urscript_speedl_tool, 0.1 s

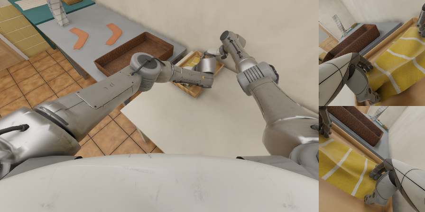R 353 598 701, 2 100 3, -72 0 70, 54, tips 13 16 134, 25 86 135, 7 86 135, -11 86 132. L 178 597 540, 2 100 3, 67 0 -74, 77, tips 11 -4 134, 25 -98 135, 6 -98 135, -11 -98 132. Base. Head 0 60. Camera 619, 0 87 49, 100 0 0

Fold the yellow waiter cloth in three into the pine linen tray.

speedl(in_tool([0.000, 0.000, 0.000, 0.00, 0.00, 0.00]), a=5) # right
rq_move(120) # right
set_thumb([0.000, 0.000, 0.000]) # right
set_index([-0.001, 0.010, -0.001]) # right
set_middle([0.000, 0.000, 0.000]) # right
set_ring([0.000, 0.000, 0.000]) # right
speedl(in_tool([0.002, -0.009, 0.003, 0.00, 0.00, 0.00]), a=5) # left
rq_move(62) # left
set_thumb([0.000, 0.000, 0.000]) # left
set_index([0.000, 0.000, 0.000]) # left
set_middle([0.011, -0.010, 0.001]) # left
set_ring([0.000, 0.000, 0.000]) # left
set_base([0.000, 0.000, 0.00])
set_head([0.00, 0.00])
